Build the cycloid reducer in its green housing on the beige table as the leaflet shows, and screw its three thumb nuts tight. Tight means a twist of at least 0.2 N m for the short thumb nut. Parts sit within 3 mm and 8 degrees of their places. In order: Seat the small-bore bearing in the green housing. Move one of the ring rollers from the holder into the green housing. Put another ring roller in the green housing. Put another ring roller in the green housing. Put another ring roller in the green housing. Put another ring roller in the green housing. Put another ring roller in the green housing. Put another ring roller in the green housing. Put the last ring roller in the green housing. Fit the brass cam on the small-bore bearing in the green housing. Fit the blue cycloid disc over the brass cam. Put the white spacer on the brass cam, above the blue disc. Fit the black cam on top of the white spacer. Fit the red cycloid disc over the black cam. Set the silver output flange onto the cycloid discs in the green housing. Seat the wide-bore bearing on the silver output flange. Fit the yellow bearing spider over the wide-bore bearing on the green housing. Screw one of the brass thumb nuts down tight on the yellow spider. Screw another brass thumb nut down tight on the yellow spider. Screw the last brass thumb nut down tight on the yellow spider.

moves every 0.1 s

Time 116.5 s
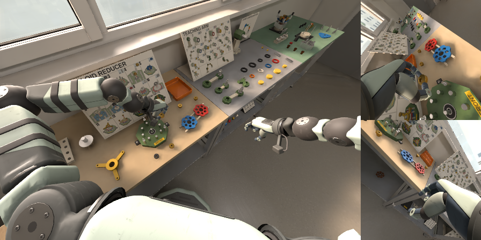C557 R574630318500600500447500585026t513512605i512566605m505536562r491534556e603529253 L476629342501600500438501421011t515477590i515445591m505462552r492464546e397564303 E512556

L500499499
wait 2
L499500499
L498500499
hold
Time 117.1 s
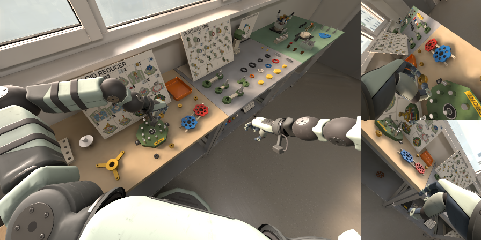C557 R574630319500600500447500585026t513512605i512566605m505536562r491534556e603529253 L476629342501600500438501421011t515477590i515445591m505462552r492464546e397564303 E512556

hold
hold
hold
B500498504
B500494511
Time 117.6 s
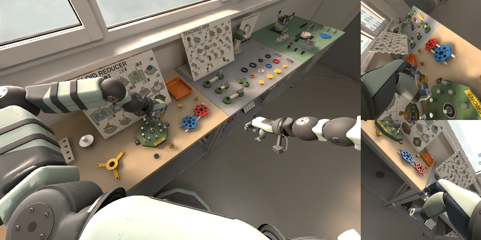C557 R574630318500600500447500585026t513512605i512566605m505536562r491534556e603529253 L476629342501600500438501421011t515477590i515445591m505462552r492464546e397564303 E512556

Lt499495499i502508497 B500490518
B500486524
B500482530
B501479537
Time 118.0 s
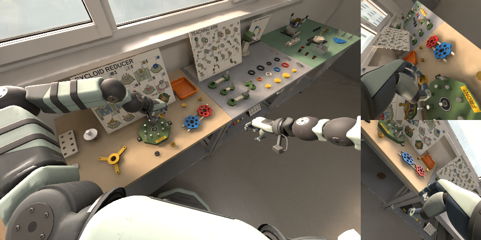C557 R574630318500600500447500585026t513512605i512566605m505536562r491534556e602529252 L476629342501600500438501421011t513478591i516446592m505462552r492464546e397564305 E512556

B501476543
B501473549
B501469554
B502466560
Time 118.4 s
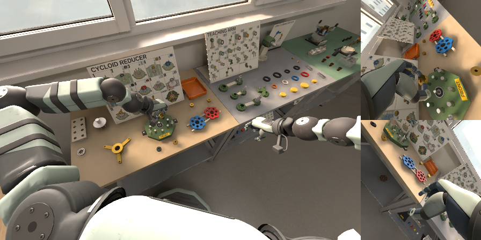C557 R574630319500600500447500585026t513512605i512566605m505536562r491534556e602529251 L476629342501600500438501421011t513478591i516446592m505462552r492464546e397564306 E512556

B502463565
B502462569
B502459574
B503457577
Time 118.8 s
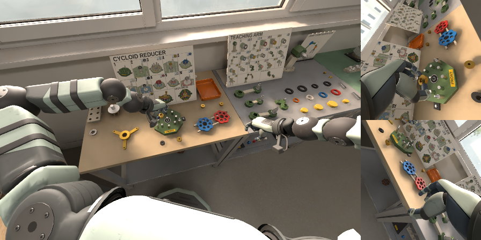C557 R574630319500600500447500585026t513512605i512566605m505536562r491534556e601529251 L476629342501600500438501421011t513478591i516446592m505462552r492464546e397564306 E512556

B503455580
Lt501494497i500507497 B503453582
B503452585
B504451587
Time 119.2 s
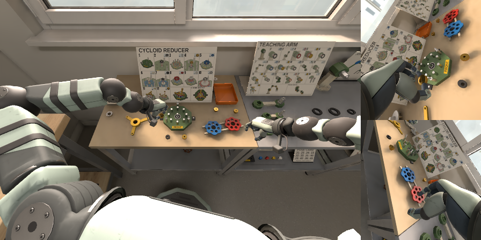C557 R574630319500600500447500585026t513512605i512566605m505536562r491534556e601529251 L476629343501600500438501421011t514477591i515446592m505462552r492464546e397564307 E512556

B504451587
B504451587
B504451588
B504452587
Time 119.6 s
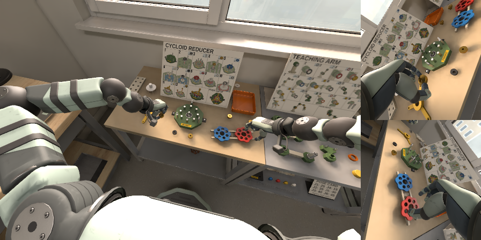C557 R574630319500600500447500585026t513512605i512566605m505536562r491534556e601529251 L476629343501600500438501421011t514477591i515446592m505462552r492464546e397564307 E512556

B503452586
B503452585
B503453583
B503455580
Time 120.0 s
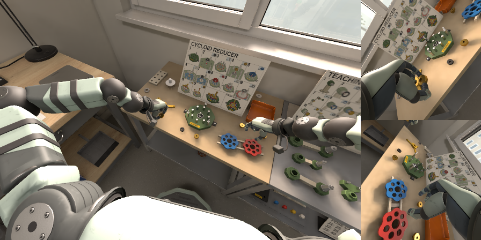C557 R574630319500600500447500585026t513512605i512566605m505536562r491534556e601529251 L476629342501600500438501421011t514477591i515446592m505462552r492464546e397564307 E512556

B503457577
B503459573
B502461569
B502464564
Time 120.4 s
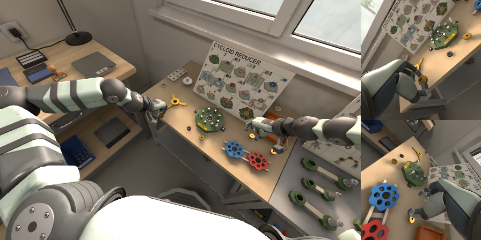C557 R574630319500600500447500585026t513512605i512566605m505536562r491534556e601529251 L476629342501600500438501421011t514477591i515446592m505462552r492464546e397564306 E512556

B502467560
B501470555
B501473549
B501476542
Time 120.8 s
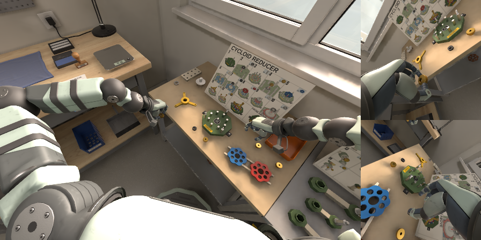C557 R574630319500600500447500585026t513512605i512566605m505536562r491534556e602529252 L476629342501600500438501421011t514477591i515446592m505462552r492464546e397564305 E512556

B501479537
B500483530
B500486524
B500490517
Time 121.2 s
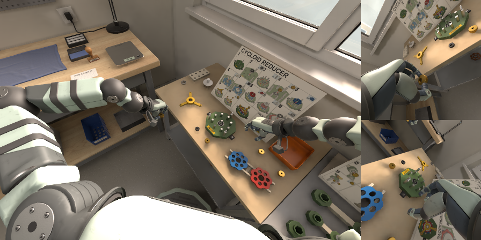C557 R574630319500600500447500585026t513512605i512566605m505536562r491534556e602529253 L476629342501600500438501421011t514477591i515446592m505462552r492464546e397564304 E512556

B500494511
hold
hold
L499500499
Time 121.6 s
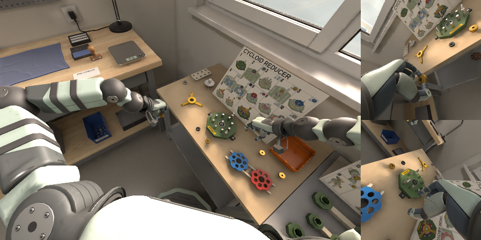C557 R574630319500600500447500585026t513512605i512566605m505536562r491534556e603529253 L476629342501600500438501421011t514477591i515446592m505462552r492464546e397564303 E512556

hold
hold
hold
E490498
E465492
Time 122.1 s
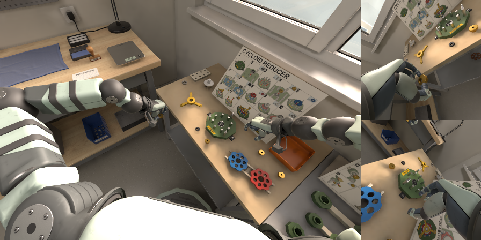C557 R572630320500600500445500584026t513512605i512566605m505536562r491534556e602529255 L474629342501600500440501420011t514477591i515446592m505462552r492464546e396564301 E511556

Lt501495498 E431483
E402476
E387472
E394474
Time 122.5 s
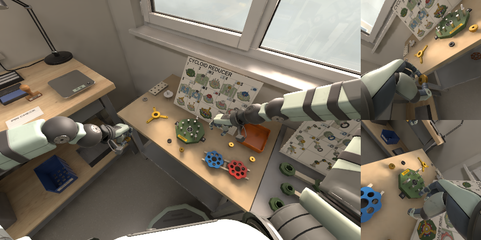C551 R534632341500600500417500556026t513512605i512566605m505536562r491534556e586531292 L434631323501600501475501403011t514477591i515446592m505462552r492464546e377566256 E489551

E419480
hold
hold
hold
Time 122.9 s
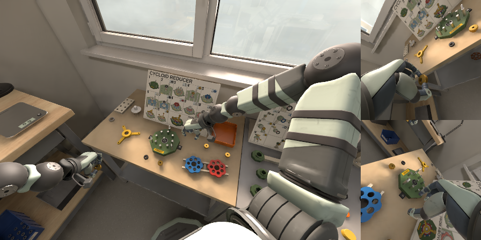C548 R509633345500600500407500537026t513512605i512566605m505536562r491534556e571532309 L416632307500600501496501400011t514477591i515446592m505462552r492464546e375567229 E476547

hold
hold
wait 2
R502506491500496500500t500501500i500499500 L507498505
R503513483500492500500t500505499i500495499m500500499r500500499 L516498512
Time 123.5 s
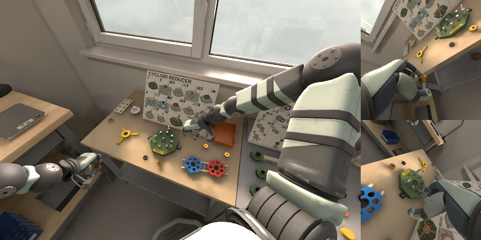C548 R509634344500600500406500535026t513512605i512566605m505536562r491534556e571532310 L416632308501600501497501400011t514477591i515446592m505462552r492464546e375566230 E476547

R505520477500487500500t500502500i500499500m500501500r501500500 L528501522
R506523475500483500500t500503500i500498500r501500500 L536506529
R506525473500481500500t500500501i500501500m500500501r500500501 L542510532500499500500
R506525472500482500500 L542510533e529504553
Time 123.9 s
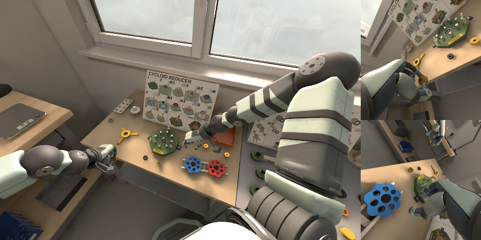C548 R511644334501600500401501513022t513515605i512563605m505537562r492534556e571537313 L430634319501600500497500400011t515477591i515446592m505462552r492464546e383564248 E476547

R505523474500484501500t500499500r499500500 L541510533e532507549
R504521476500487500500 L541510532501499500500e536507546
R503517482500492500500 L541510532e539506542
R502512490 L541510532e540509537
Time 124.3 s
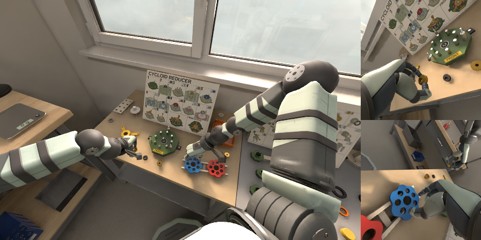C548 R513653325500600500400500494023t513515605i512564605m505536563r491534556e570543317 L448639332501600500499500400011t515477591i515446592m505462552r492464546e397566267 E476547

R501506495 L541511532e542511534
L540511532e544510530
L539511530501499500500e545512526
L537511529e545513522
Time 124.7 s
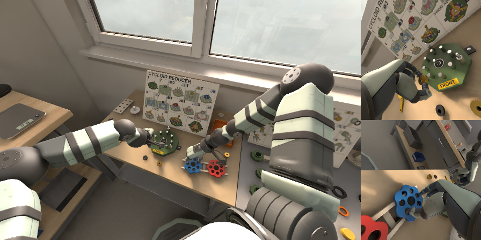C548 R513654324500600500400500494023t513515605i512564605m505536563r491534556e570545318 L465644346501600500499500400011t515477591i515446592m505462552r492464546e416571280 E476547

L531510524e539512516
L524509519e533510512
L515508511e521510507
L507507505
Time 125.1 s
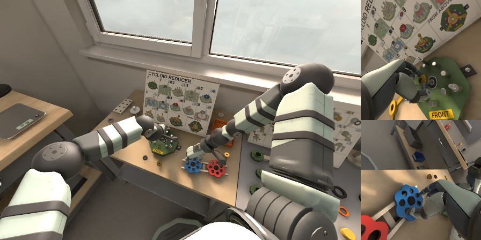C548 R512654324500600500400500494023t513515605i512564605m505536563r491534556e569544317 L476648355501600500499500400011t515477591i515446592m505462552r492464546e429575285 E476547

L502504501
hold
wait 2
L499499499
hold
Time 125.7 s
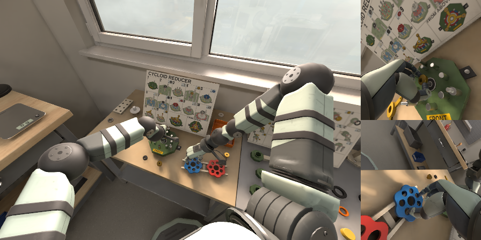C548 R513654324500600500400500494023t513515605i512564605m505536563r491534556e569544318 L476650355501600501499501400011t515477591i515446592m505462552r492464546e430576285 E476547

L498499499
hold
hold
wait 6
L500499498
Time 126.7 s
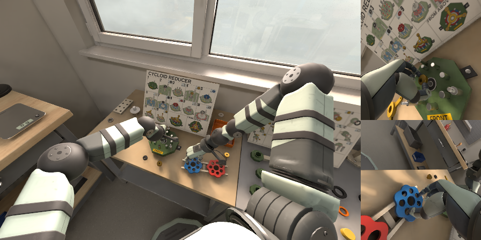C548 R513654324500600500400500494023t513515605i512564605m505536563r491534556e570544318 L476650355501600501500501400011t515477591i515446592m505462552r492464546e430576285 E476547

hold
hold
hold
L499500499499499499500
L498501498498498498500
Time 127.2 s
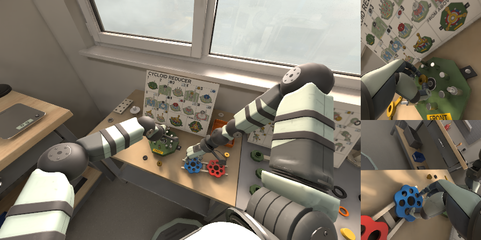C548 R513654324500600500400500494023t513515605i512564605m505536563r491534556e569544318 L476650355502600500501500400011t515477591i515446592m505462552r492464546e430576285 E476547

L498502497499498497500
L498502498
L499502499
L500502499
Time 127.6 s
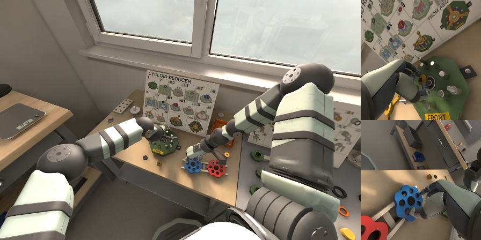C548 R513654324500600500400500494023t513515605i512564605m505536563r491534556e570544318 L476651355504600499502499400011t515477591i515446592m505462552r492464546e429577285 E476547

L500502498
L500503498
L500505498
L500505498
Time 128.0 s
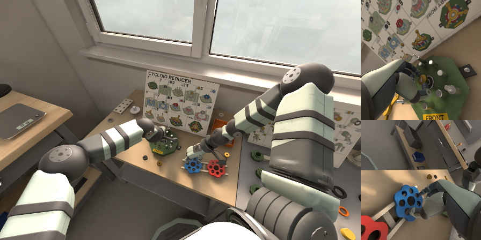C548 R513654324500600500400500494023t513515605i512564605m505536563r491534556e570544318 L476653355504600499502499400011t515477591i515446592m505462552r492464546e429578285 E476547

L500505498
L500505498
L500505499
L500504499
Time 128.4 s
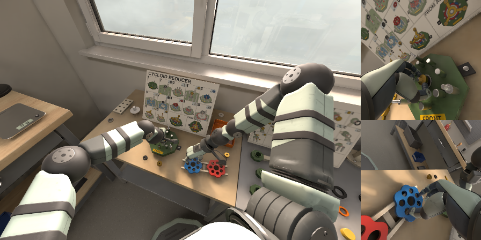C548 R513654324500600500400500494023t513515605i512564605m505536563r491534556e570544318 L476655355504600499502499400011t514477591i515446592m505462552r492464546e430579285 E476547

L500504498
L500504498
L500504499
hold
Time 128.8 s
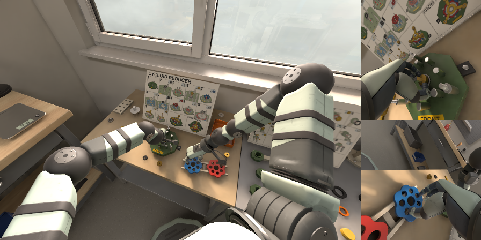C548 R513654324500600500400500494023t513515605i512564605m505536563r491534556e570544318 L476657355504600499502499400011t515477591i515446592m505462552r492464546e430580285 E476547

L500498498
hold
hold
hold
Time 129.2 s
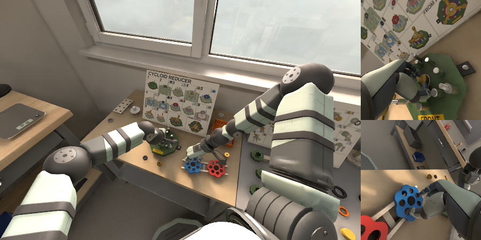C548 R513654324500600500400500494023t513515605i512564605m505536563r491534556e570544318 L476656355504600499502499400011t515477591i515446592m505462552r492464546e430580285 E476547

hold
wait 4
L500499499499500498500
L500498499498501496500
L499498499498502495500
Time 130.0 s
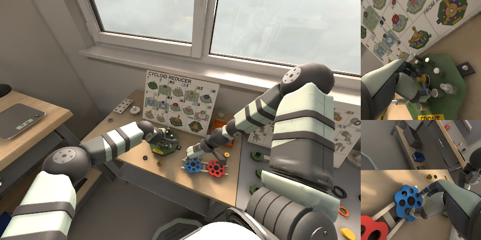C548 R513654324500600500400500494023t513515605i512564605m505536563r491534556e570544318 L476656355507600498501497400011t514477591i515446592m505462552r492464546e429580285 E476547

L499499499
L499500498
L500501498
L500502499
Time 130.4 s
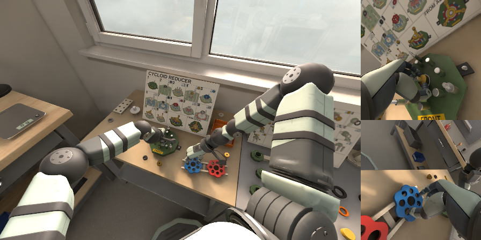C548 R513654324500600500400500494023t513515605i512564605m505536563r491534556e570544318 L476656355509600497500497400011t515477591i515446592m505462552r492464546e428580285 E476547

L500502499
L500499499t499495498i502507496
hold
hold
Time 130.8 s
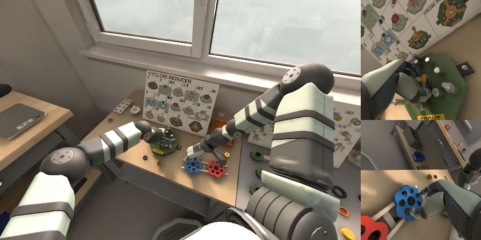C548 R513654324500600500400500494023t513515605i512564605m505536563r491534556e570545318 L476657355509600496500496400011t514477591i515446591m505462552r492464546e428581285 E476547

hold
hold
hold
R500500499
R501504499 L500499498t500498499i500503498
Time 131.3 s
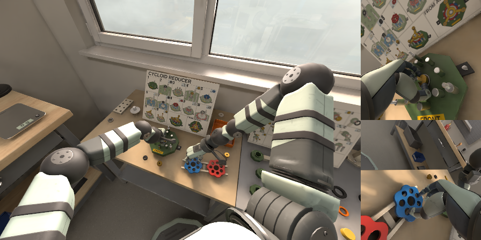C548 R513654324500600500400500494023t513515605i512564605m505536563r491534556e570545318 L476657355509600497500497400011t514477591i516446591m505462552r492464546e428581285 E476547

R501509498 Lt500501500i500500501
R501509498 Li500499500
R500507499 Lt500501500
R500503499 Lt500501500i500499499
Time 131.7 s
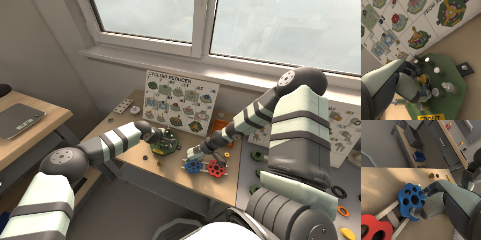C548 R513658323500600500400500494023t513514605i512564605m505536563r491534556e569547319 L476657355509600497500497400013t513479591i515444592m505462552r492464546e428580285 E476547

Rt500501500 Lt500502500i500499500
Lt500505500i500496500
Lt500504500
Lt500502500
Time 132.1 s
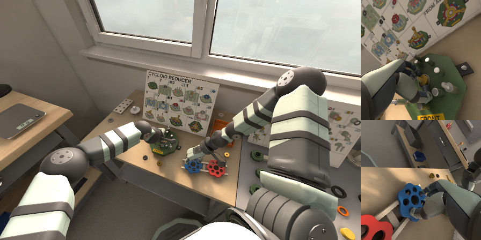C548 R513658324500600500400500494023t512514604i512564605m505536563r491534556e569547320 L476657355509600497500497400019t513483591i515441592m505462552r492464546e428581285 E476547

Rt500503500i500498500 L499497499
Rt500505500i500496500 L499492499
L496485497m500500501r500500501
Rt500505500i500496500 L490478492500501501500t500499500i499500500m500501504r500501504
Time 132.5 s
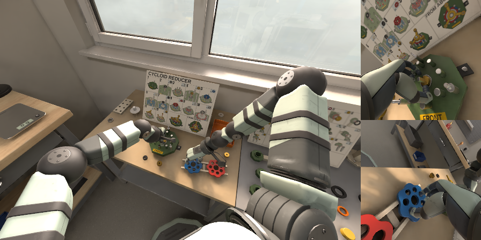C548 R513658323500600500400500494021t512515605i512562605m505536563r491534556e569547319 L475654355509600497500497400019t513483591i515440592m505462552r492464546e427579285 E476547

Rt500501500i501500500 L481474486500503501500m500502506r500501505
Rt501506499i501495499m500500499r500500499 L469474477500505501500i499499500m500501506r500500505
Rt501512498i501490498m500500497r500500497 L461477471500507501500m500500505r500501505e453483478
Rt501516497i501487497 L459480468501507501500m500500504e452487473
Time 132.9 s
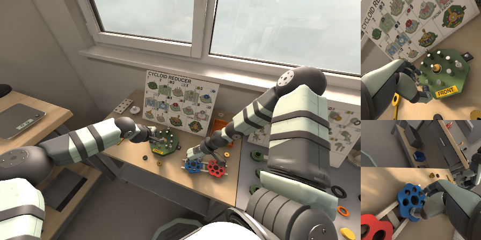C548 R513658324501600500400501494020t513515604i513560605m505536562r491534554e569547319 L464643347507600497493497400018t513482591i514439592m505464559r492465553e412570279 E476547

Rm500500497 L458483467501507501500m500500503r500501503e454490469
Rm500500497r500500498 L458485467500507501500
R500500499r500500498 L458487467500507501500
R500496499t502516497i502489498m500500497r500500498 L457488467501507502500
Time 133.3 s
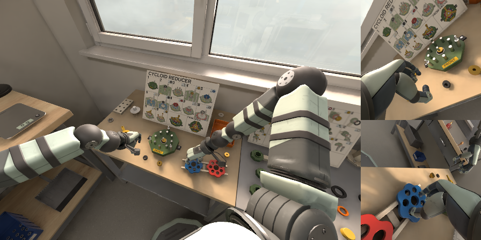C548 R513658324501600500400501494019t512516604i513559605m505536558r491534552e569547319 L446637333505600498483499401018t513482591i514439592m505464562r492466555e393566264 E476547

R498488501500499500500r500500498 L457489466500507502500e466497456
R494476504500498500500 L457490466500507501500
R486468511500497500500i501486497m500500498r500501498 L457490466501507501500
R475465519500495500500 L457492466501507501500
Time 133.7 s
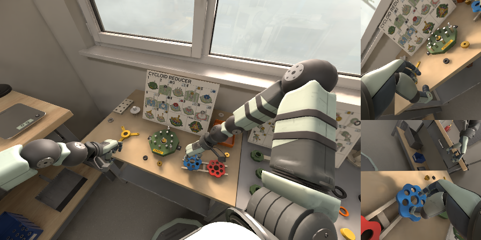C548 R511650326500600500400500492018t513518604i513561605m505537555r491534549e568541317 L428633320502600499473500404018t513482591i514439592m505464562r492466555e380565244 E476547

R467467528500494500500 L457493466501507501500
R463472532500493500500m500501498r500501498 L459495468500506501500
R461478535500493500500 L463496471500505501500
R460485536500493500500 L469498476500504500500e495509467
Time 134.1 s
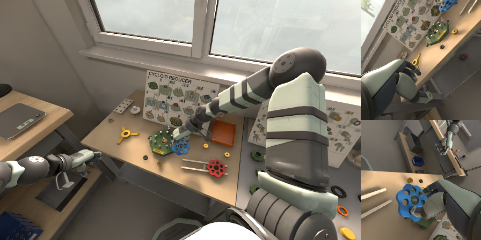C548 R496638339501600500402501482019t513517604i513560605m505537553r491536547e557537318 L411631307500600500465500406018t513482591i514439592m505464562r492466555e374566223 E476547

R460493536501494500500 L477500482
R461502534501494501500 L487504489500501500500
R467512530500495501500 L494504494
R478522521500496500500
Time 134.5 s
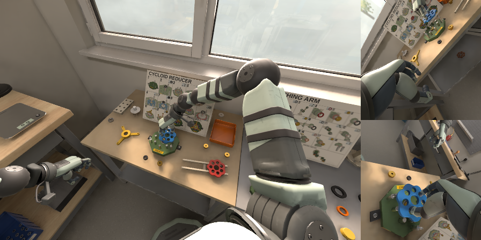C548 R479638354500600500404500473019t513517604i513560605m505538553r491536547e543546324 L404632302501600501462501407018t513482591i514439592m505464562r492466555e373569215 E476547

R488524512501498500500
R495519504501499501500 L502499499
R500512500
hold
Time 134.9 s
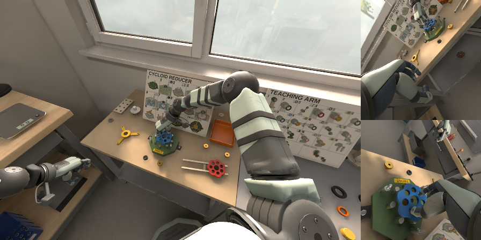C548 R476647357500600500404500471019t513517604i513560605m505538553r491536547e538554326 L404632301500600501462501407018t513482591i514439592m505464562r492466555e373569215 E476547

hold
hold
hold
R501499500
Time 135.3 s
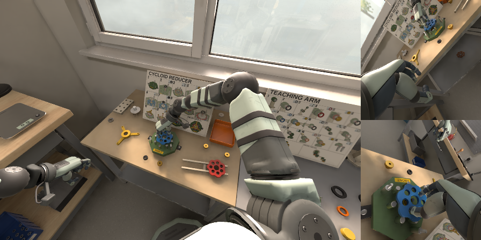C548 R476647357500600500404500471019t513517604i513560605m505538553r491536547e538554326 L404632301500600501463501407018t513482591i514439592m505464562r492466555e373569215 E476547

R502500501 L502500500
R503500500
hold
L501499500
hold
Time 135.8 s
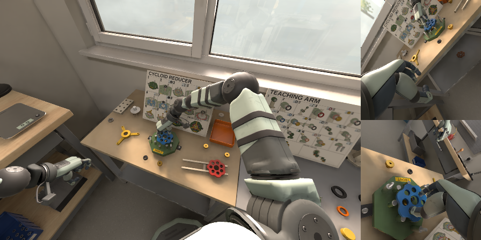C548 R476647357500600500404500471019t513517604i513560605m505538553r491536547e538554326 L404632302500600501463501407018t513482591i514439592m505464562r492466555e373569215 E476547

hold
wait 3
R500500499498500500500
R498501499493500499500
R497503500489501498500
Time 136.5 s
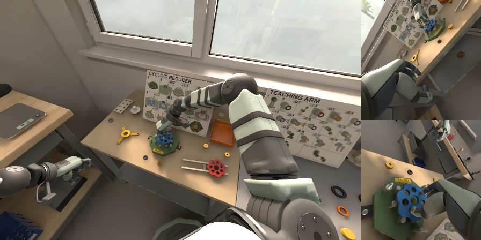C548 R476648357500600496404499471019t513517604i513560605m505538553r491536547e538556327 L404632302500600501463501407018t513482591i514439592m505464562r492466555e373569215 E476547

R498503500492501499500
R500502499
R501501499
R501501499
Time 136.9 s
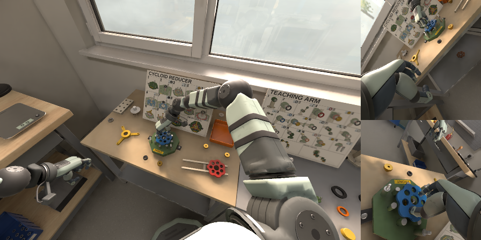C548 R475649357501599489404498472019t513517604i513560605m505538553r491536547e537560328 L404632302500600501462501407018t513482591i514439592m505464562r492466555e373569215 E476547

R501503499
R501504499
R501505499
R501505499
